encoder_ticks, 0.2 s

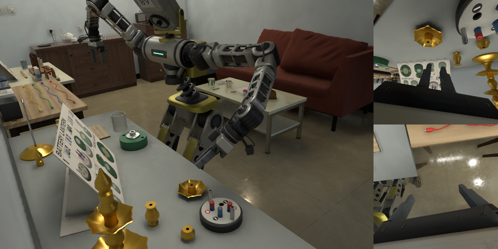R joints 142 11 93 111 42 64 72, 160 -553 275, 0 0 -100, 0 -100 0, 110. L joints 52 101 -80 81 -25 53 77, 373 539 133, 56 -46 -69, 73 67 14, 22. Torso joints 357. Base. Camera 904 1127 614, -58 -70 -41, -75 66 -6
3668,2169,3112,3306,2528,2771,2871,110,2641,3197,1141,2967,1768,2651,2927,22,357,0,0,2048

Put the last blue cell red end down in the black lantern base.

3669,2168,3110,3303,2526,2775,2873,110,2648,3256,1123,3123,1762,2615,2836,22,355,0,0,2048
